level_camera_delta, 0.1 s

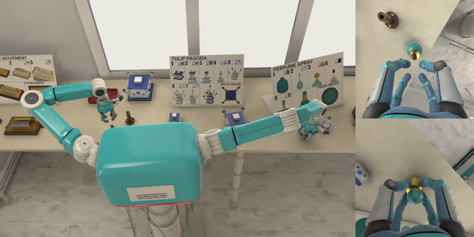R 585 1401 1039, -1 100 2, -99 -1 14, 26, tips 0 -19 123, 20 0 122, 0 20 123, -20 0 122. L -445 1250 1089, 0 100 -1, 92 0 -39, 28, tips 0 21 123, 21 0 123, 0 -21 123, -21 0 123. Base. Camera 1431, -5 76 65, 100 7 0

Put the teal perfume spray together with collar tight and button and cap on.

R496475501500500500485t500524485i469500480m500467477r532500478 L500500500500500500501t500500499i500500500m500500500r500500500 B500500500
